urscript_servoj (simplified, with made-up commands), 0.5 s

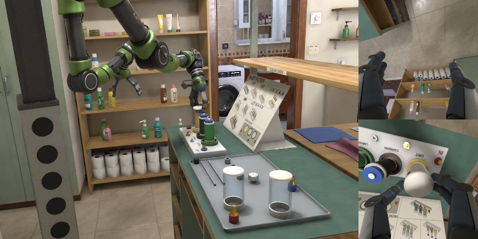R joints -36 38 52 -31 -111 -58, 566 75 1005, 0 5 -100, 2 100 5, 51, tips 0 -34 145, 12 33 146, -12 33 147. L joints 32 -6 120 -41 -113 -83, 344 462 1051, 17 10 -98, -78 62 -7, 126, tips 0 75 145, 12 -74 147, -12 -74 147. Torso joints 806. Base. Camera -161 -1171 1345, 43 86 -26, 89 -46 -5
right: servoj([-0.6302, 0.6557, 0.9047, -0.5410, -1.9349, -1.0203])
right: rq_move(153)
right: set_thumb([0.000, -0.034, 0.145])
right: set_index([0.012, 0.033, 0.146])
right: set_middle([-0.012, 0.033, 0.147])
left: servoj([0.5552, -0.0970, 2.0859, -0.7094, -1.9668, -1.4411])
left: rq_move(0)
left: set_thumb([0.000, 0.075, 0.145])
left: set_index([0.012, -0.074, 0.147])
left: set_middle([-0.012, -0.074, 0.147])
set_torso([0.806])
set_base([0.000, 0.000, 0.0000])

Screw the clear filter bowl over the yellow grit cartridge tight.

right: servoj([-0.6255, 0.6709, 0.8774, -0.5270, -1.9499, -0.9857])
right: rq_move(183)
right: set_thumb([0.000, -0.026, 0.144])
right: set_index([0.012, 0.027, 0.145])
right: set_middle([-0.012, 0.027, 0.146])
left: servoj([0.5539, -0.0975, 2.0871, -0.7099, -1.9681, -1.4408])
set_base([0.000, 0.000, -0.0003])
